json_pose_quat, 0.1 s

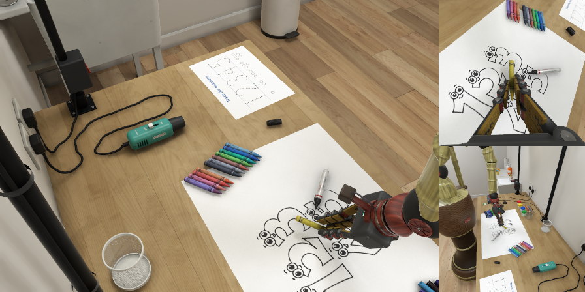R 406 207 51, 47 -27 -84, -17 -96 21, 12. Camera 455 704 835, 24 -62 -74, -95 -31 -4
{"arm": {"position": [0.406, 0.207, 0.051], "rotation": [0.123, 0.957, -0.057, 0.255], "gripper": 0.012}}

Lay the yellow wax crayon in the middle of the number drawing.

{"arm": {"position": [0.397, 0.212, 0.034], "rotation": [0.121, 0.959, -0.057, 0.252], "gripper": 0.007}}
